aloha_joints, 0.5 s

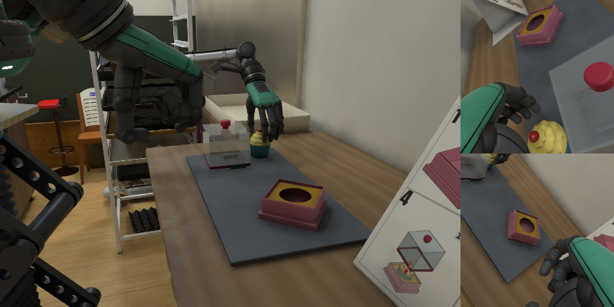R joints 27 95 -27 135 85 -45 9, 388 -235 217, 2 2 -100, 80 59 3, 20, tips 17 22 107, 17 72 107, 7 43 74, -10 40 66, -21 39 59. L joints 49 35 -31 63 78 -78 -65, 574 252 77, 0 0 -100, -34 94 0, 73, tips 15 -2 124, 21 -91 125, 4 -91 125, -12 -91 122, -27 -93 108. Torso joints 301. Base. Camera 444 -629 341, 6 94 -34, 100 -6 -1
[0.851, 0.604, -0.541, 1.100, 1.370, -1.369, -1.132, 0.76, 0.015, -0.002, 0.124, 0.021, -0.091, 0.125, 0.004, -0.091, 0.125, -0.012, -0.091, 0.122, -0.027, -0.093, 0.108, 0.468, 1.657, -0.473, 2.356, 1.482, -0.791, 0.157, 0.21, 0.017, 0.022, 0.107, 0.017, 0.072, 0.107, 0.007, 0.043, 0.074, -0.010, 0.040, 0.066, -0.021, 0.039, 0.059, 0.301, 0.000, 0.000, 0.000]

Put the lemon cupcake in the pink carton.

[0.832, 0.582, -0.544, 1.050, 1.362, -1.332, -1.181, 0.72, 0.015, -0.005, 0.124, 0.021, -0.089, 0.125, 0.004, -0.089, 0.125, -0.012, -0.090, 0.122, -0.027, -0.091, 0.109, 0.468, 1.656, -0.473, 2.356, 1.482, -0.792, 0.157, 0.21, 0.017, 0.022, 0.107, 0.017, 0.072, 0.107, 0.007, 0.044, 0.073, -0.010, 0.040, 0.065, -0.021, 0.039, 0.059, 0.301, 0.000, 0.000, 0.000]
